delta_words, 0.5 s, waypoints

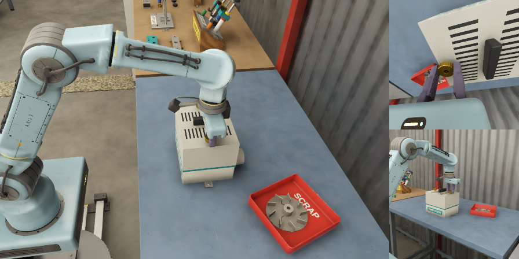R 57 549 579, 0 100 0, -15 0 99, 28. Base. Camera 715, 2 68 73, 100 -3 0

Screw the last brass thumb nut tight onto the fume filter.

R right 14 near 6 cw 62 tipleft 1 close 28 B500500500
